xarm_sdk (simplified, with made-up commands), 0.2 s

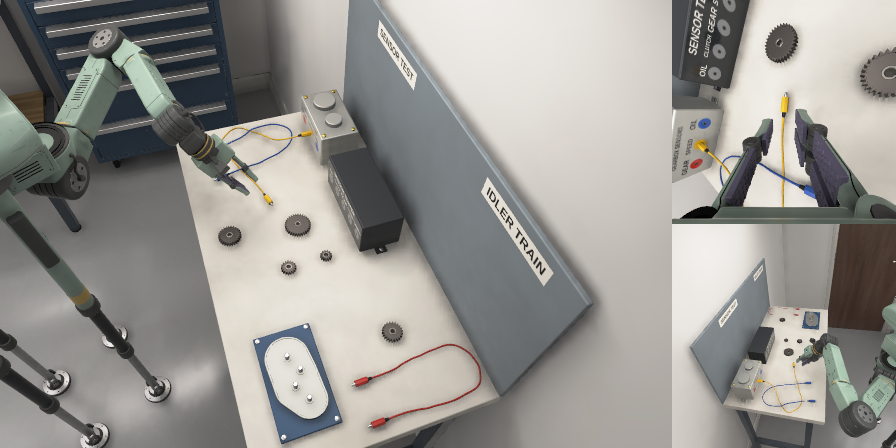R 569 -266 77, 44 -35 -83, -87 8 -49, 28. Base. Camera 101 -1002 1073, 44 39 -81, 70 -71 4
arm.set_servo_cartesian([569.1, -266.5, 77.3, -149.3, -15.9, -104.4])
arm.set_gripper_position(198)
base.move(0.0, 0.0, 0.0)

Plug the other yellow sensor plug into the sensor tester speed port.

arm.set_servo_cartesian([567.9, -263.6, 76.2, -149.6, -14.9, -105.3])
